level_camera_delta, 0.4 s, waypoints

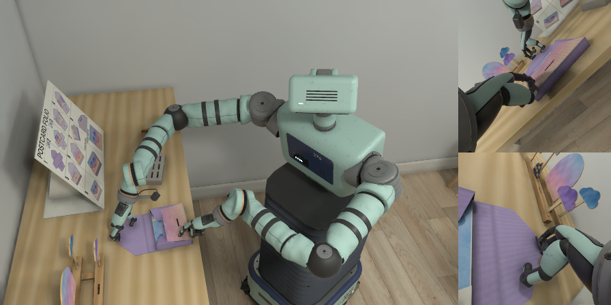R -302 1111 851, 3 100 4, -56 5 -83, 31, tips 13 11 91, 12 71 92, 5 37 62. L -70 1094 823, -19 98 -3, 96 19 19, 0, tips 27 -65 79, 24 -93 102, 4 -34 54. Base. Camera 1911, 2 67 75, 100 -3 0

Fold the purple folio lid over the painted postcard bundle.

R502498499500500500497t499500500i501493499m500500500 L500504499500500498500t501499499i499506502m500501500 B500500500
